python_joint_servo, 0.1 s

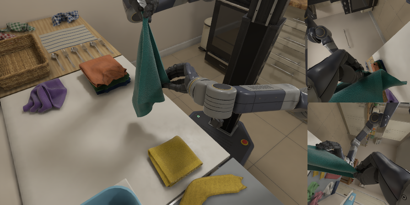R joints 36 81 -32 69 115 -104 -116, 527 -142 1211, 54 65 -54, -78 62 -4, 0, tips 18 42 124, 22 54 127, 4 45 125, -13 47 121, -28 49 110. L joints 15 63 -61 62 121 -86 -151, 484 -90 987, 18 -88 -45, 98 21 -2, 0, tips 14 -38 125, 22 -52 126, 3 -48 126, -13 -47 122, -27 -49 110. Torso joints 558. Base. Camera 905 205 1415, -53 -46 -71, -65 76 0
right.servo_j([0.621, 1.418, -0.565, 1.197, 2.012, -1.818, -2.026])
right.gripper.move(0.000)
right.move_thumb(0.018, 0.042, 0.124)
right.move_index(0.022, 0.054, 0.127)
right.move_middle(0.004, 0.045, 0.125)
right.move_ring(-0.013, 0.047, 0.121)
right.move_little(-0.028, 0.049, 0.110)
left.servo_j([0.269, 1.094, -1.068, 1.082, 2.109, -1.498, -2.637])
left.gripper.move(0.000)
left.move_thumb(0.014, -0.038, 0.125)
left.move_index(0.022, -0.052, 0.126)
left.move_middle(0.003, -0.048, 0.126)
left.move_ring(-0.013, -0.047, 0.122)
left.move_little(-0.027, -0.049, 0.110)
torso.move(0.558)
base.move(0.000, 0.000, 0.000)

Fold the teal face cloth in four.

right.servo_j([0.619, 1.418, -0.574, 1.199, 1.995, -1.792, -1.983])
right.move_thumb(0.021, 0.083, 0.097)
right.move_index(0.018, 0.022, 0.111)
right.move_middle(0.005, 0.034, 0.117)
right.move_little(-0.027, 0.050, 0.110)
left.servo_j([0.304, 1.078, -1.079, 1.147, 2.095, -1.470, -2.560])
left.move_thumb(0.022, -0.084, 0.096)
left.move_index(0.018, -0.023, 0.111)
left.move_middle(0.006, -0.034, 0.117)
